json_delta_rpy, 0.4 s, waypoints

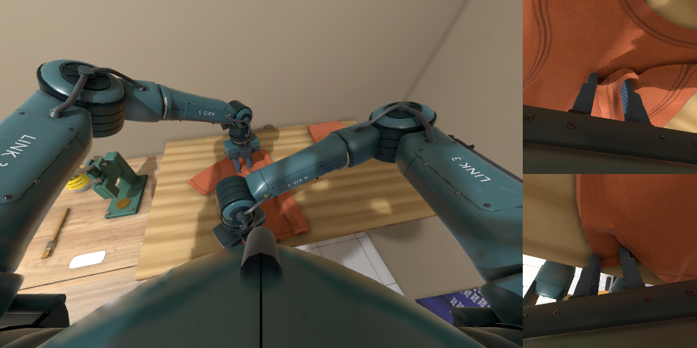R 277 48 805, 0 1 -100, 66 -75 -1, 27. L 549 64 809, 0 1 -100, 45 -89 -1, 34. Base. Head 0 49. Camera 107 0 1270, 66 0 -75, 0 -100 0

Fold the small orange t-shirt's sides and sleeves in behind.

{"right": {"position": {"x": 0.0, "y": 0.0, "z": -2.0}, "rotation": {"roll": 0.0, "pitch": 0.1, "yaw": 0.0}, "grip": 0.22}, "left": {"position": {"x": 0.1, "y": 0.0, "z": -1.2}, "grip": 0.28}, "base": {"forward": -0.1, "left": 0.2, "turn_left": 0.0}}
